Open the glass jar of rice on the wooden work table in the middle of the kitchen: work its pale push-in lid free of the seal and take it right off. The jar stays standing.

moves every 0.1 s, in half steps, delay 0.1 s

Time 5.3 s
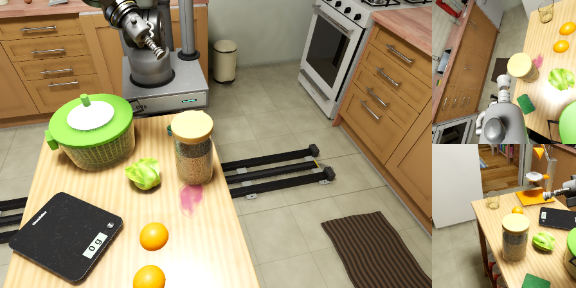C545 R474568377569553451429538441040e443511483

hold
R506506492502496508500
R517514484506492517500
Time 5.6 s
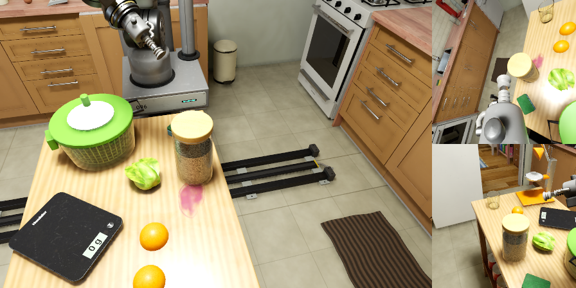C545 R474568377569554451429538441040e443511483

R524518478510488524500
R522518478510486526500
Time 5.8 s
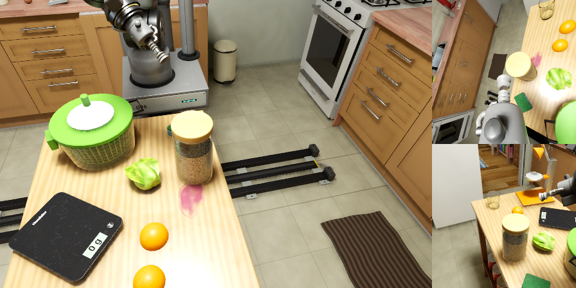C545 R476570375566561456428534439040e443510480

R520518479511486528500
R518518481511486528500
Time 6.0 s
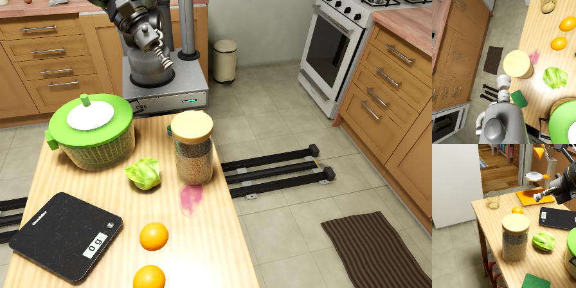C545 R478571373563567460428530437040e444509475

R519518483509486529500
R517518484509486529500
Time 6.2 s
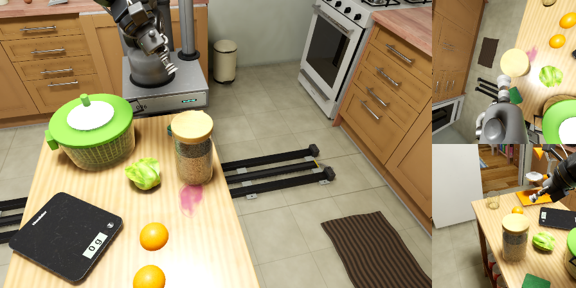C545 R481574370555577468429524434040e445509470

R517516484511486528500
R515518484511486528500
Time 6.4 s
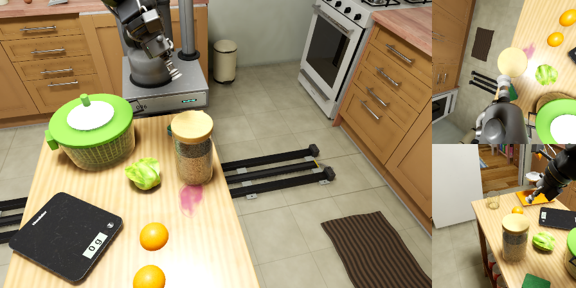C545 R483576369548584474430518431040e445508465

R515520486511486528500
R513520487511486528500
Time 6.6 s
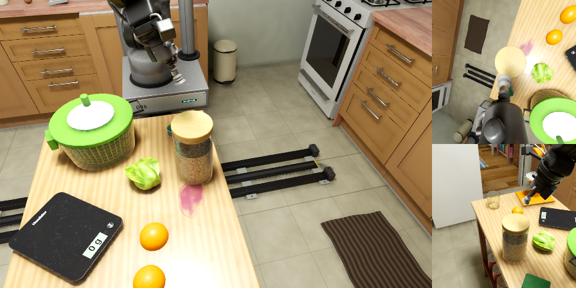C545 R484578367540589480432514428040e446508460

R513522487511486528500
R513524487508486527500
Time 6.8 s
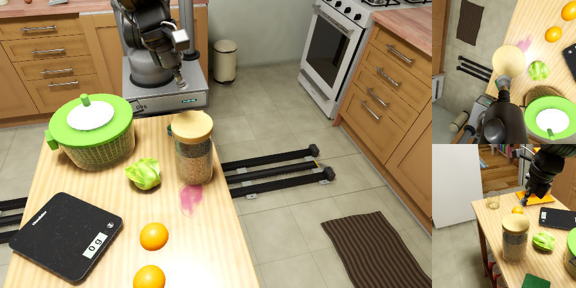C545 R486580365531594486435510425040e446509454

R512526489508486527500
R512530491511486528500
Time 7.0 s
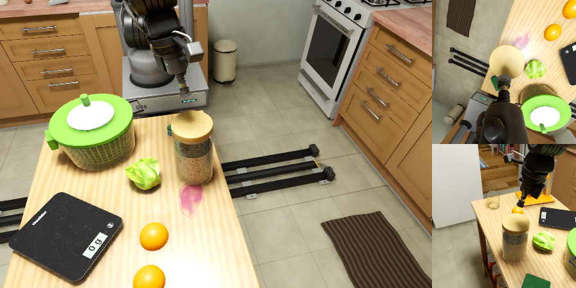C545 R487583364522597490439506421040e447510449

R510534491511486528500
R506538492510486526460
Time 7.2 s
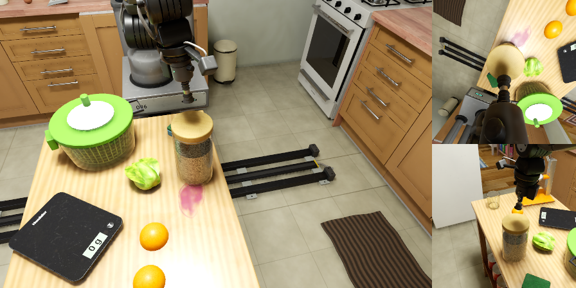C545 R489586363511599495442503418040e449511443

R503534497507490519500
R502526500
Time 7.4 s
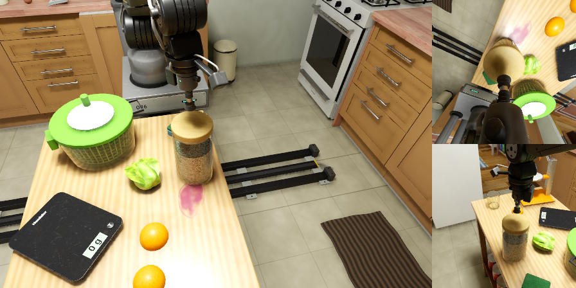C545 R489591362502600499447501415040e451513438

R500516500500500502500
R500510500
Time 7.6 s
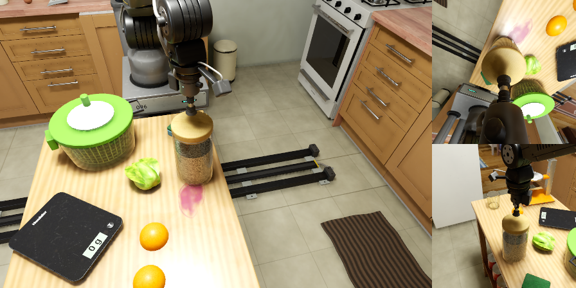C545 R489593362500600500447500415000e451513436

hold
hold
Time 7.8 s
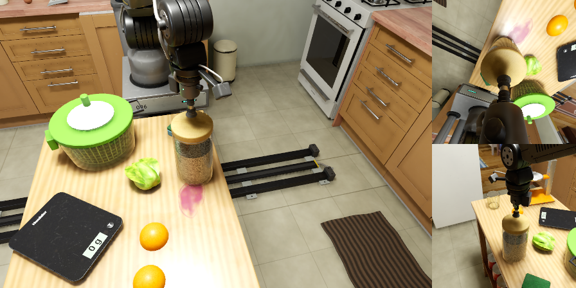C545 R489594362500600500447500415000e452514435

hold
R500514500
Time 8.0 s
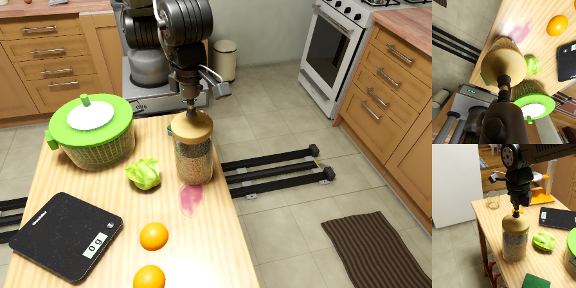C545 R489594362500600500447500415000e452514435

R500526500
R500524500
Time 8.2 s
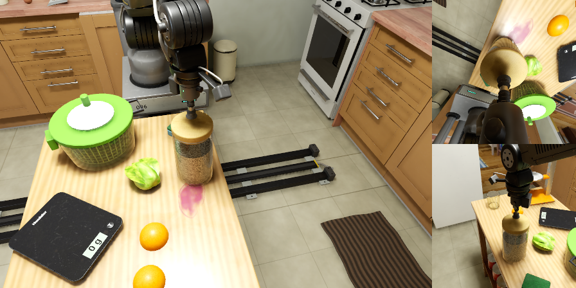C545 R489596362500600500447500415000e452514435

R500516500
R500512500
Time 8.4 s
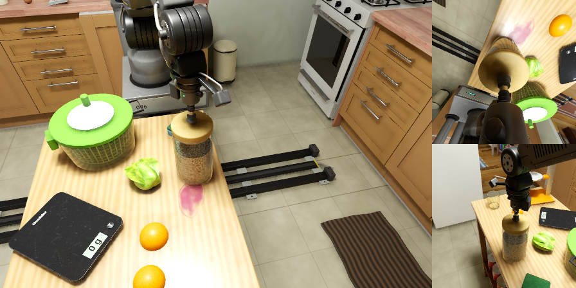C545 R489598362500600500447500415000e452514434

R502508500
R500506500
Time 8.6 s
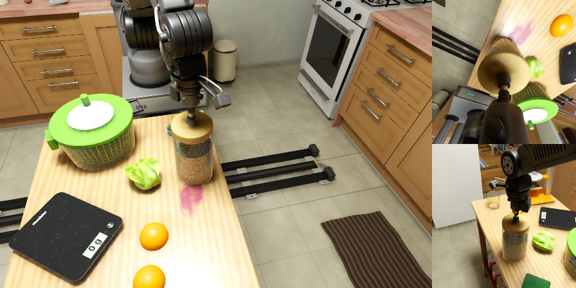C545 R489599362500600500447500415000e452514433

R500504500
R500504500
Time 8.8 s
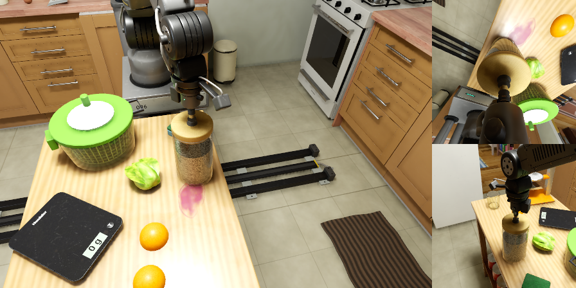C545 R489600362500600500447500415000e452515433

hold
R500500500
R500496500
R500488500
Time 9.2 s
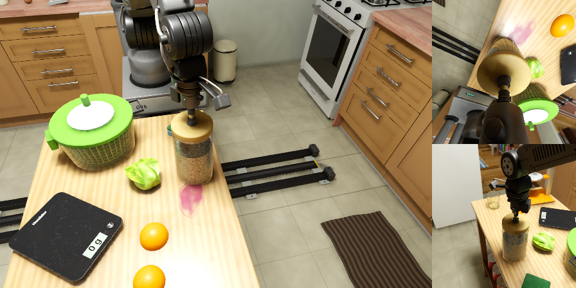C545 R489600362500600500447500415000e452515433

R500482500
R500484500
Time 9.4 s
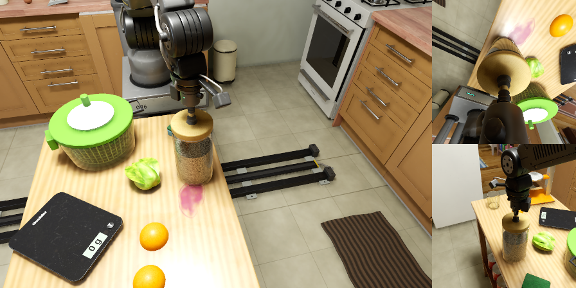C545 R489598362500600500447500415000e452514433

R500488500
hold
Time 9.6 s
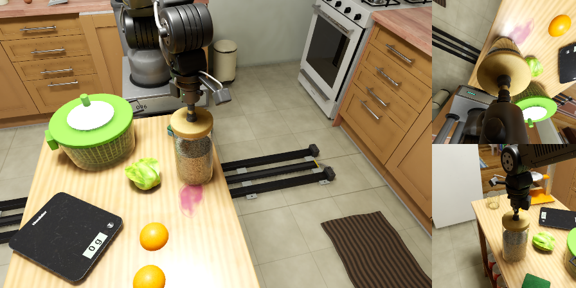C545 R489597362500600500447500415000e452514434

R500498500
hold
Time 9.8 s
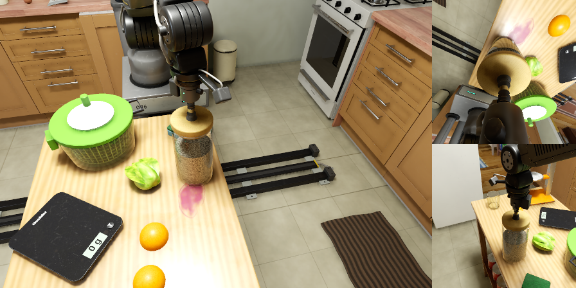C545 R489596362500600500447500415000e452514434

hold
R504488481
R509478461498498499500
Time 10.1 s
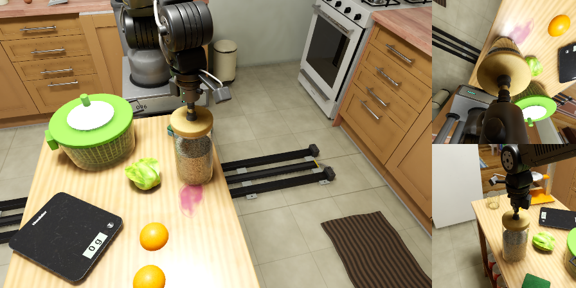C545 R489596362500600500447500415000e452514434

R513476441488494494500
R515478431477492491500
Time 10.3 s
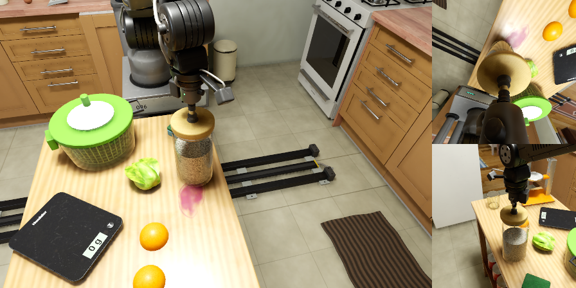C545 R491593356501600498448499414000e452515432

R513484431471490490500
R514490437469488491500
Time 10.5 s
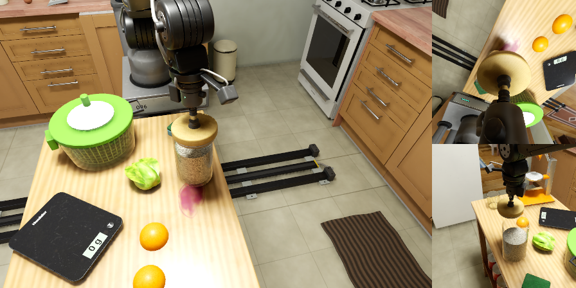C545 R492591349505599489451493413000e453516430

R514498439467486491500
R514506437468484493500
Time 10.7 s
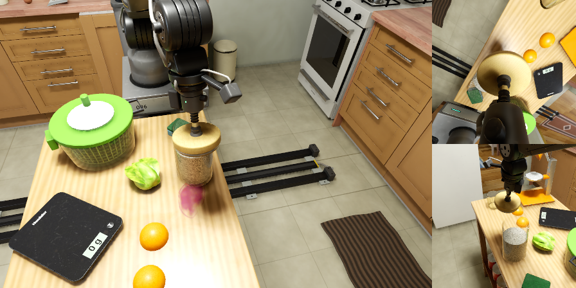C545 R494590342509597477455484412000e453517428

R513518431472480496500
R516532426478476501500
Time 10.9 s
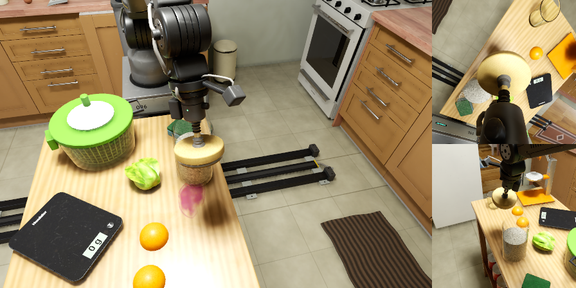C545 R495591335513594467460475412000e453517427

R515554431485474508500e504538437
R513574441494474512500
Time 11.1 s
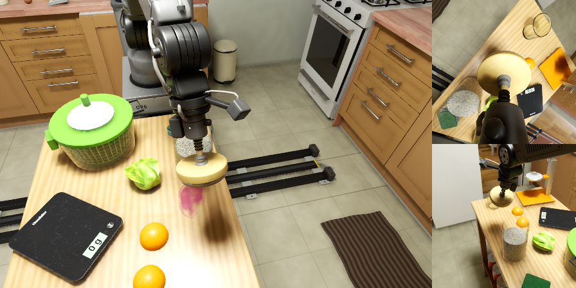C545 R497595326515591462469468411000e454520421

R508580457505476513500
R507578476516478515500
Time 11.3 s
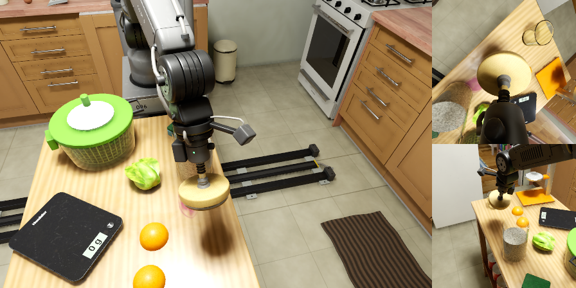C545 R498604320514592463480466408000e454526414

R503568487524482515500
R502564491528484516500
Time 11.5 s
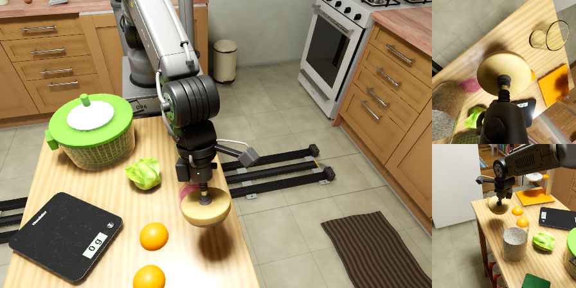C545 R499612318511595471489472405000e456532407

R501564496528486514500
R500566498528488514500
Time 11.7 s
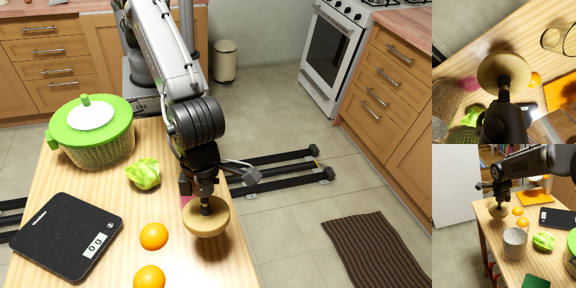C545 R499619317507598482496483402000e458539401

R500570498525490511500
R502570500518492508500
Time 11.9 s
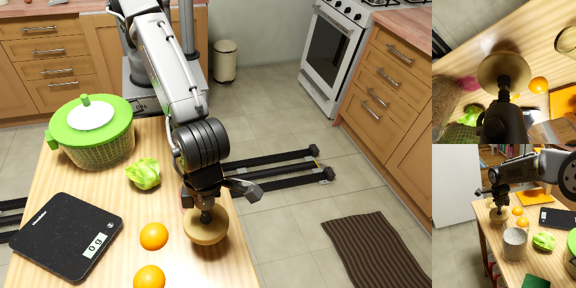C545 R499627317503600493501493400000e460546396

R500558500511496504500
R500540500504498501500
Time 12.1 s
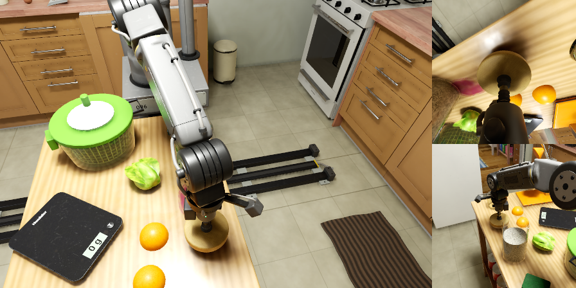C545 R499635317501600499504499400000e462553392

R500524500
R500512500
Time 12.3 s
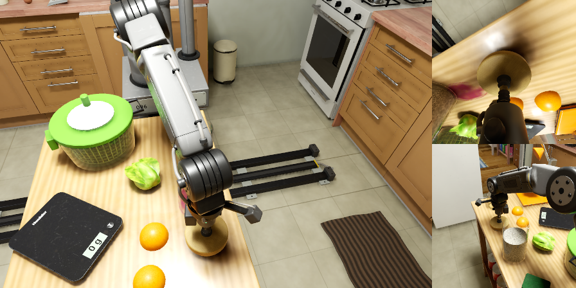C545 R499638317501600500504500400000e463557390

hold
hold
R500504500500500500530
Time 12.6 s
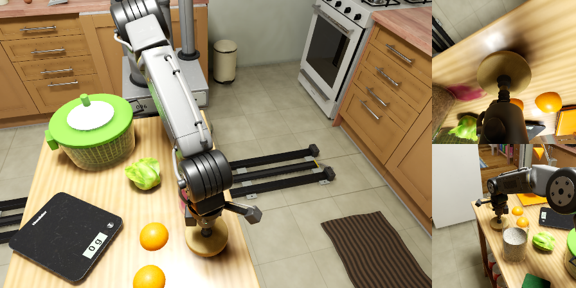C545 R499638317501600500504500400000e463557390

R500500500
hold
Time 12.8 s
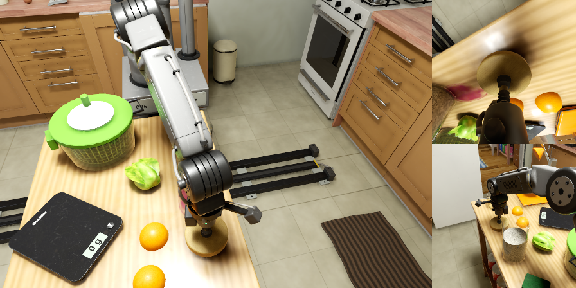C545 R499639317501600500504500400000e463557390

R500496500
R500492500
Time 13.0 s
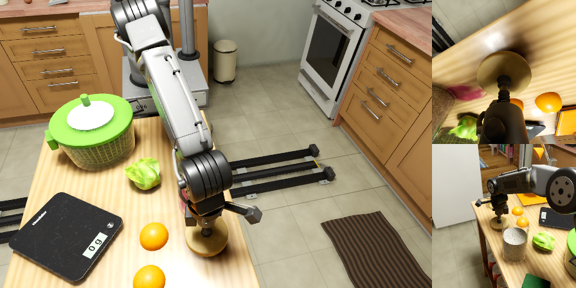C545 R499639317501600500504500400040e463557390

R500482502
R499464502496500499500e488474509
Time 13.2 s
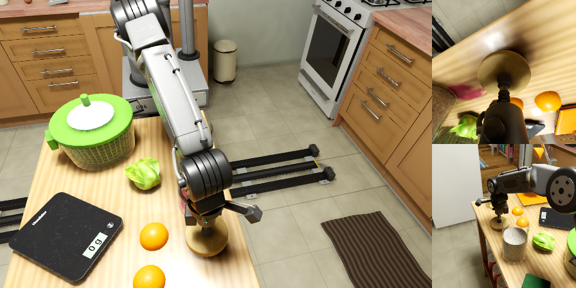C545 R499637317501600500504500400040e463557390

R499448502489500496500e482456519
R499442502480500492500
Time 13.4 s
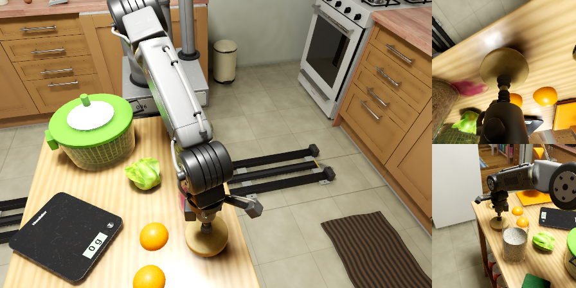C545 R499633317501600497504497400040e462554391

R499444504473500490500
R497446505473500490500
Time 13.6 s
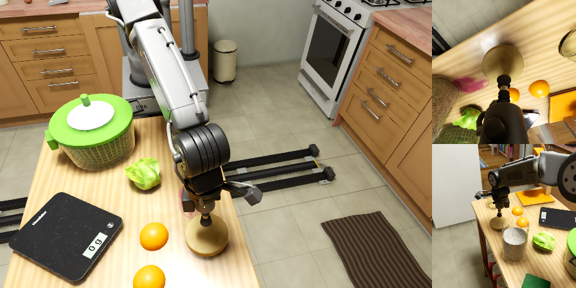C545 R499626318504599489504488401040e460548395

R495450505473500490500
R496448507471500488500
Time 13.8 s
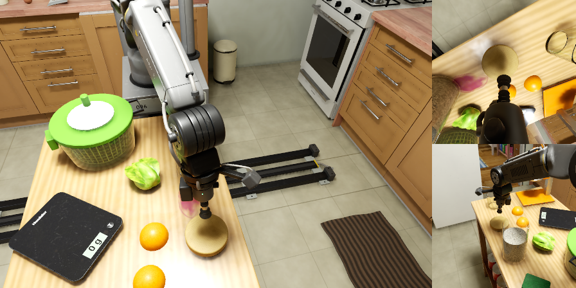C545 R498621318508597478503478403040e457540399

R496444509473500490500
R496448509480500492500
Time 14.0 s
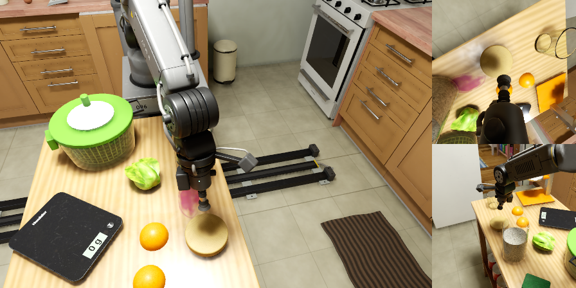C545 R498615319512594467502467406040e455534405

R496456507489500496500
R497472503496500499500
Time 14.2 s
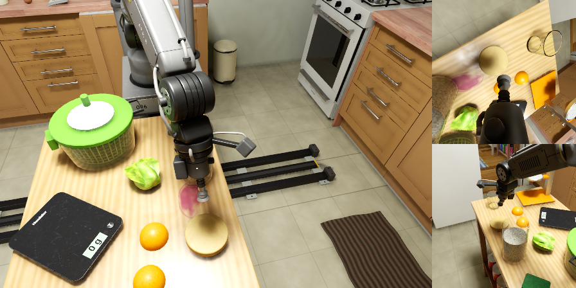C545 R497609320515591461501461408040e454529410

R498492500
hold
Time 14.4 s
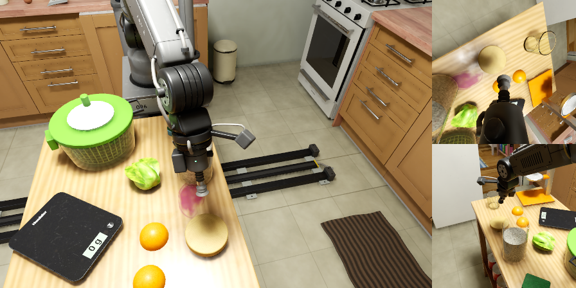C545 R497607321515591460501460408040e454527412

hold
R500500500
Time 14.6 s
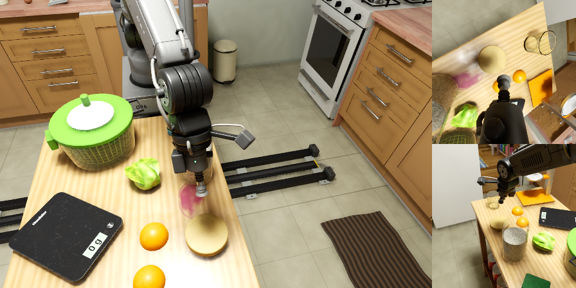C545 R497607321515591460501460408040e454527412

hold
hold
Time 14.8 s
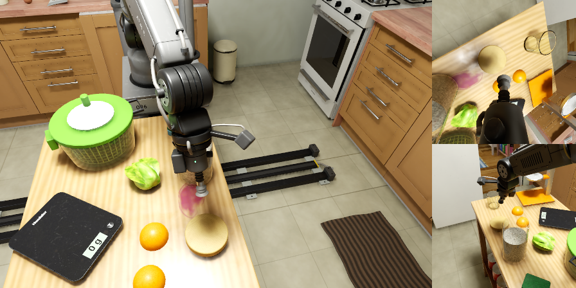C545 R497607321515591461501460408040e454527412

hold
hold
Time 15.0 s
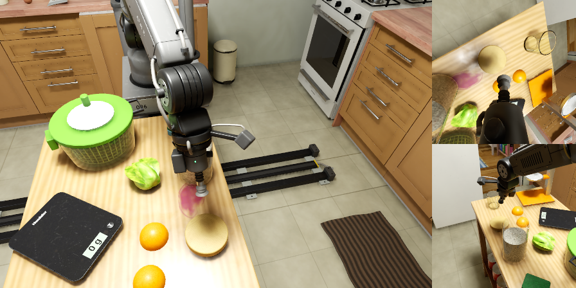C545 R497607321515591461501460408040e454527412

hold
hold
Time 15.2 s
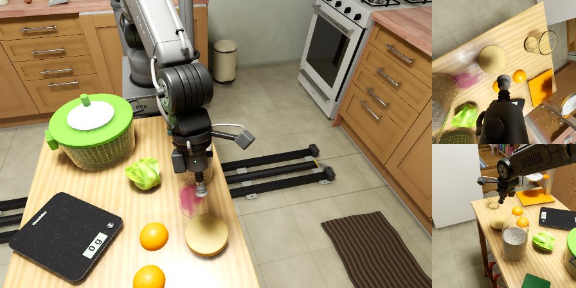C545 R497607321515591461501460408040e454527412

done
